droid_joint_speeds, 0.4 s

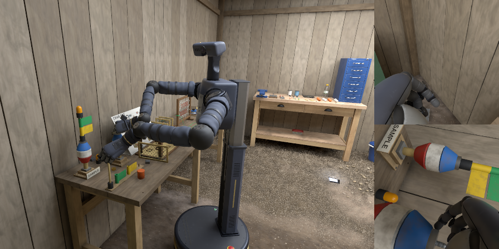R joints 94 11 -119 96 -152 89 -129, 618 -90 969, 43 -75 -51, 86 50 0, 28, tips 14 17 124, 15 76 125, 7 44 65, -10 42 58, -22 41 52. L joints 62 64 -74 110 31 -57 116, 611 289 972, 41 -43 -81, -74 -68 -1, 23, tips 15 -20 124, 16 -73 125, 6 -44 73, -10 -40 65, -21 -40 59. Torso joints 719. Base. Camera 376 1264 1428, -14 -95 -29, -99 14 2

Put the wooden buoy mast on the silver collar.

[0.10, -0.14, 0.19, 0.10, 0.20, 0.22, 0.00, 0.66, 0.000, 0.000, 0.000, 0.000, 0.000, 0.000, 0.000, 0.000, 0.009, 0.000, 0.000, 0.011, 0.000, -0.002, 0.009, -0.08, -0.13, -0.29, -0.35, 0.07, 0.64, -0.56, 0.73, 0.000, 0.004, 0.000, 0.000, -0.008, 0.000, 0.000, 0.000, 0.000, 0.000, 0.000, 0.000, 0.000, 0.000, 0.000, 0.000, 0.000, 0.000, 0.000]
